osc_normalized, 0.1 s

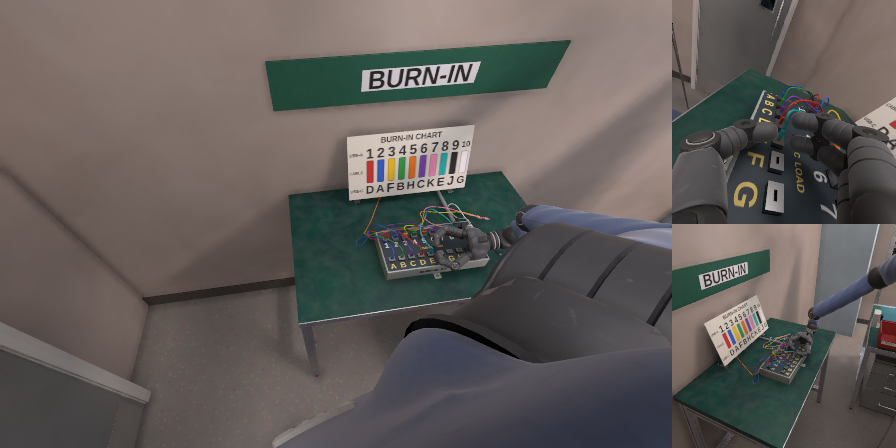R 418 -676 83, 51 84 -20, 83 -42 36, 14, tips 0 -19 158, 15 17 160, -15 17 160. Base. Head -35 50. Camera 116 -56 954, 52 -36 -77, -57 -82 0

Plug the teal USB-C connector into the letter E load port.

[-0.018, -0.001, 0.023, -0.019, 0.065, -0.035, 0.82, 0.000, 0.000, 0.000, 0.000, 0.000, 0.000, 0.000, 0.000, 0.000, 0.000, 0.000, 0.000, 0.000, 0.000]
